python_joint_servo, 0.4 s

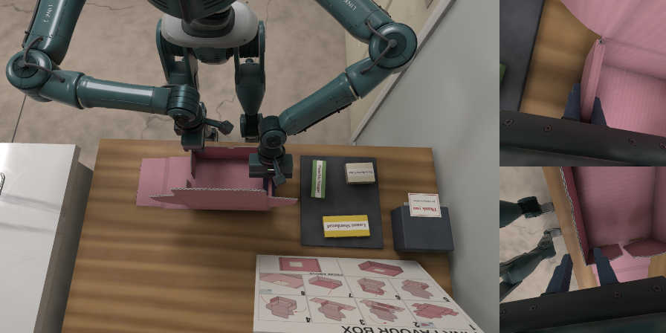R joints 84 13 -96 99 -96 84 -5, 387 22 111, -2 1 -100, 100 3 -2, 34. L joints 87 45 -120 108 -133 54 -96, 488 209 23, 43 1 -90, 2 -100 0, 8. Torso joints 470. Base. Camera 724 186 920, -32 -4 -95, -5 100 -3
right.servo_j([1.469, 0.220, -1.669, 1.729, -1.671, 1.458, -0.080])
right.gripper.move(0.034)
left.servo_j([1.513, 0.792, -2.090, 1.889, -2.327, 0.948, -1.670])
left.gripper.move(0.008)
torso.move(0.470)
base.move(0.000, 0.000, 0.000)

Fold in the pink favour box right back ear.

right.servo_j([1.422, 0.209, -1.707, 1.695, -1.721, 1.415, -0.091])
right.gripper.move(0.025)
left.servo_j([1.503, 0.793, -2.091, 1.892, -2.360, 0.947, -1.650])
left.gripper.move(0.000)
